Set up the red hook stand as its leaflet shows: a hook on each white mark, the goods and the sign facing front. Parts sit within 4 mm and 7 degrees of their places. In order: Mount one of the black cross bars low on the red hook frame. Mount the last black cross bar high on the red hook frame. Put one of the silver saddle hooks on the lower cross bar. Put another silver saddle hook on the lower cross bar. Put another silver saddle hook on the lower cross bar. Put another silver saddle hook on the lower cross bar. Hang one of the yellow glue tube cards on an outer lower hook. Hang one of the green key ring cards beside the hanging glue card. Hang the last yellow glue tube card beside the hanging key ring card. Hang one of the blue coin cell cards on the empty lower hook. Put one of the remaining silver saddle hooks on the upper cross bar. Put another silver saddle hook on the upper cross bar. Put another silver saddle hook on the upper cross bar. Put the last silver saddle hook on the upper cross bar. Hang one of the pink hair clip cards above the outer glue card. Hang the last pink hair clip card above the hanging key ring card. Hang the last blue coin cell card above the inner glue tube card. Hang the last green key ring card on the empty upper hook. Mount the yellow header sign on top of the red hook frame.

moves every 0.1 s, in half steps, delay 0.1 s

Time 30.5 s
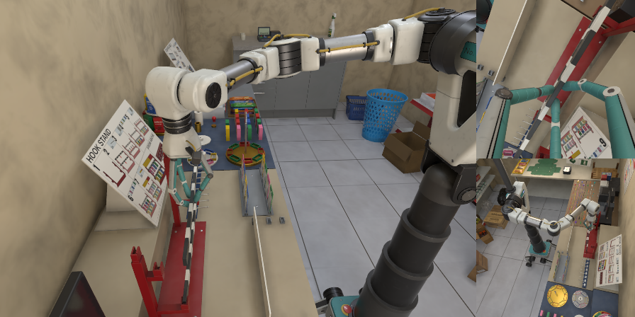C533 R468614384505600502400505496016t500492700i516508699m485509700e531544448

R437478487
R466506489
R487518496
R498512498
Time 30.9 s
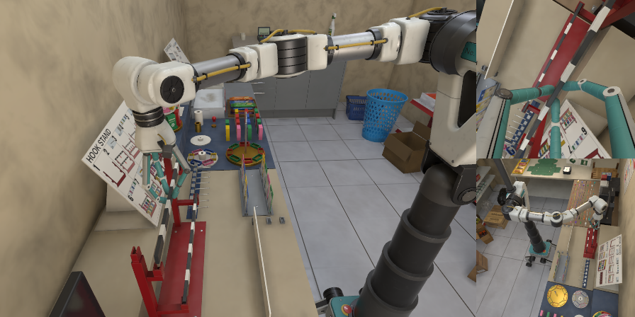C533 R457611381506600502400506496016t500492700i516508699m485509700e531538431

hold
hold
hold
hold
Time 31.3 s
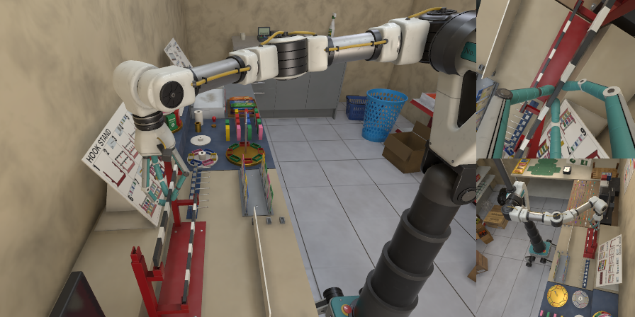C533 R457612381505600502400505496016t500492700i516508699m485509700e531539430

hold
R506496499
R508496499
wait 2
R504496499500500498500
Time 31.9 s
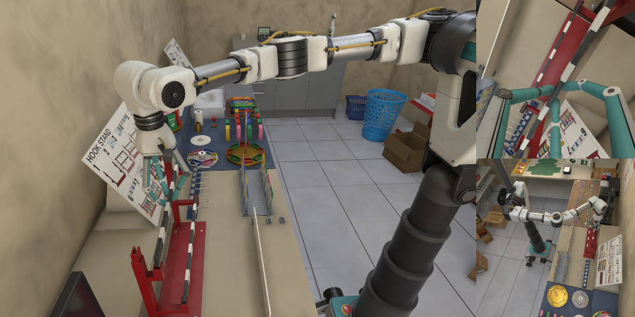C533 R457612381505600502400505496016t500492700i516508699m485509700e531539431

hold
hold
R504500497
R502504498500502502500
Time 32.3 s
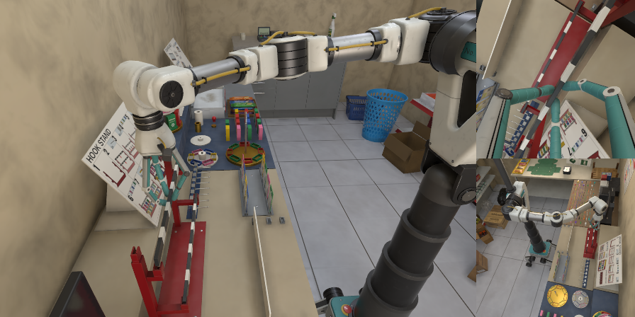C533 R457612381506600502400506496016t500492700i516508699m485509700e531539430

R502508498
R504512497
R504516499
R506518499
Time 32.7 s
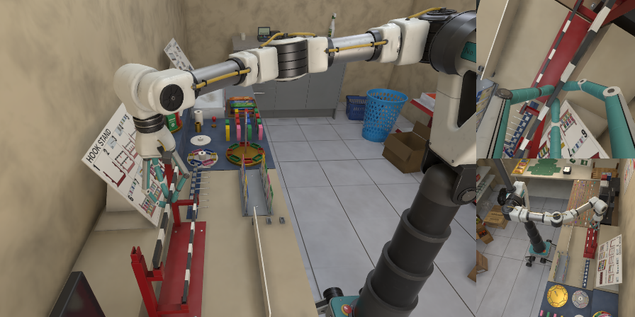C533 R457614381505600502400505496016t500492700i516508699m485509700e531540430

R504518499
R504514499
R504508499
hold
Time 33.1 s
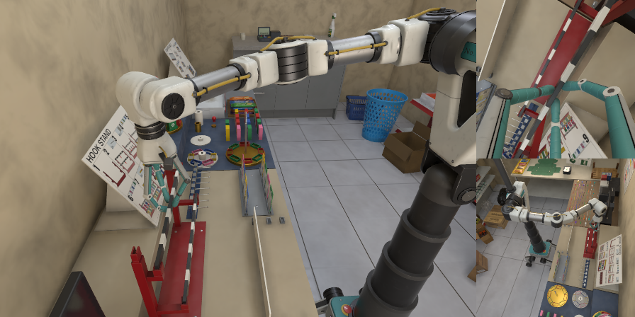C533 R457618381505600502400505496016t500492700i516508699m485509700e531542430

hold
R502492514t500507498i499501501m500500499
R497480535t500502499i500501500m500500499e495486521
R489460564t500499500m499500500e494476543
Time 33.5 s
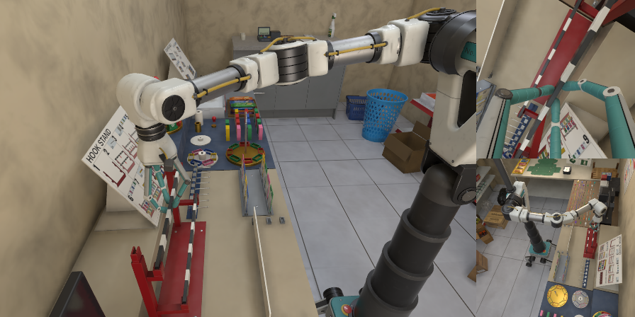C533 R457618382505600502400505496017t500492700i516509699m485509700e531542430

R482442587501500504500t500499500i501499499m498500501e493468564
R478432600t500499500i503500500m497501501
R479430604501500504500t500492500i505503500m496502500
R481434608499500506500t500485499i509506500m492505499
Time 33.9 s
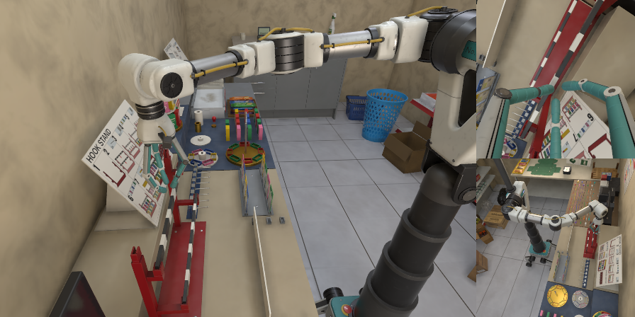C533 R453610395504600502400504496019t500490700i517509699m484510700e530538442

R484442611499500506500t500486499i508506500m493504499
R489458621499498506500i504503500m496502500
R493472622499498506500m500499500e517488589
R500492625499498508500i498499500e522500596
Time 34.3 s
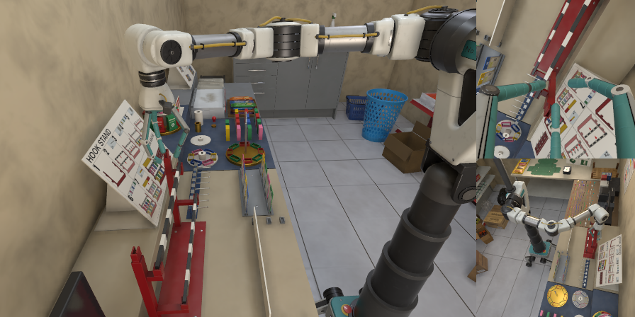C533 R449600416500600501400500496043t500474699i526515699m476514699e532534457

R506508624499500508500i497498500e530506599
R511528622499500508500m501500500
R517544617499500508500i498499500
R520556612501498508500
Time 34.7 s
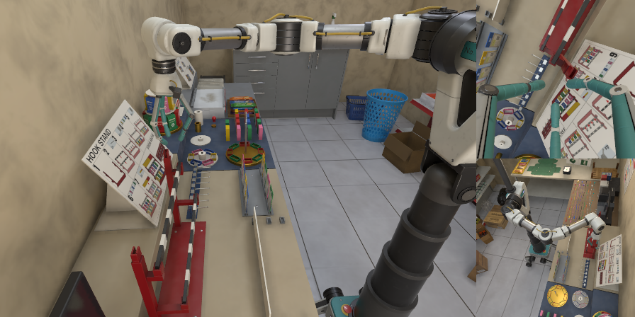C533 R449601438495600501400495495040t500474699i523513699m477513699e537535476

R524562608501498508500
R523566606499498506500
R525568603499500506500e548528566
R525570603499500506500e547526560
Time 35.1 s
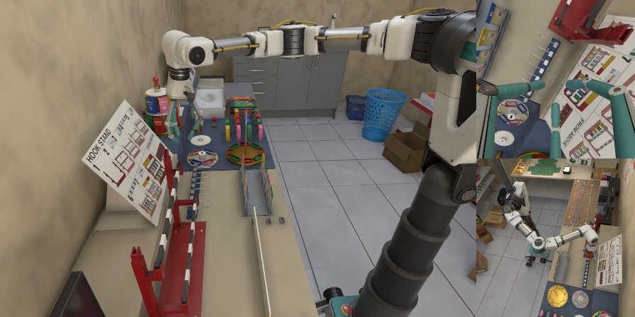C533 R452612458490600500401490494039t500474699i522513699m477513699e545541491

R525572602499500506500e546524554
R524576600499500506500
R526580597499500506500
R526582593501500506500
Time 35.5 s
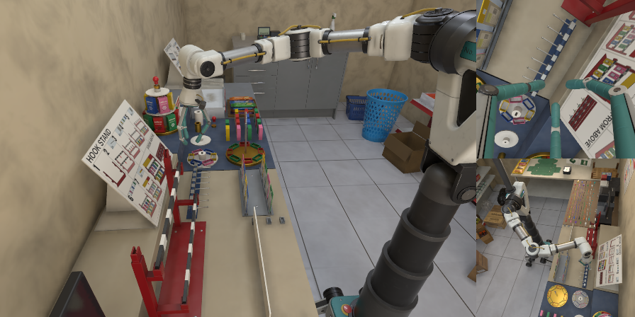C533 R455626477487599499401487495039t500474699i522513699m477513699e554545502

R525580591501500506500
R523576588
R520566582501500504500
R516546566
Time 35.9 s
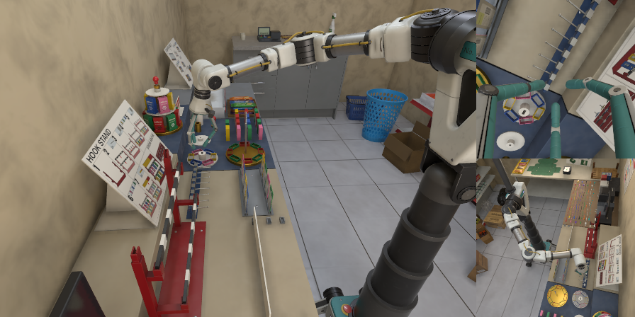C533 R459641494484599499401484494039t500474699i522513699m477513699e561551507

R511526549
R506508529
R504502512
hold
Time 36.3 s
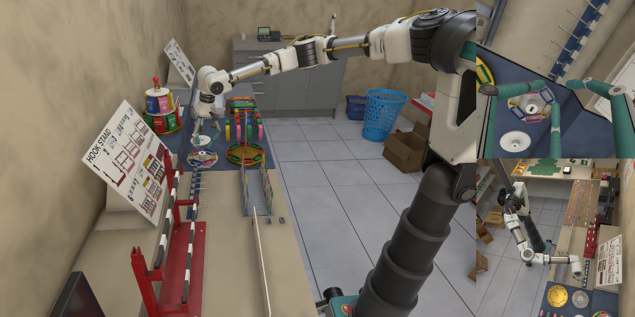C533 R460648505483599499402483494039t500474699i522513699m477513699e563553509

hold
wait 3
R501494496
hold
hold
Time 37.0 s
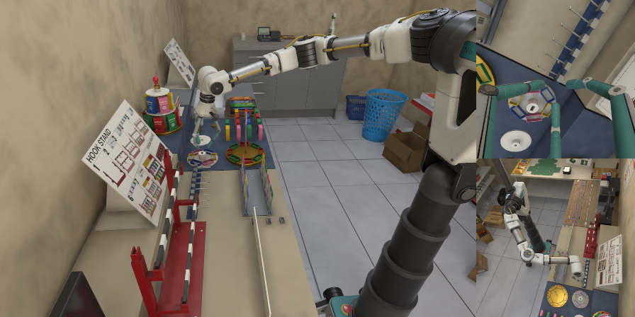C533 R460648505483599499402483494039t500474699i522513699m477513699e563553509

R502496498
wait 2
B501500500
B509500500
B521500500
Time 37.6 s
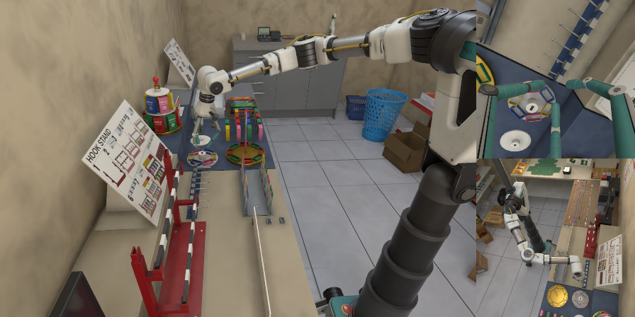C533 R460648505483599499402483494039t500474699i522513699m477513699e563553508

B528500500
B523500500
hold
R512490500
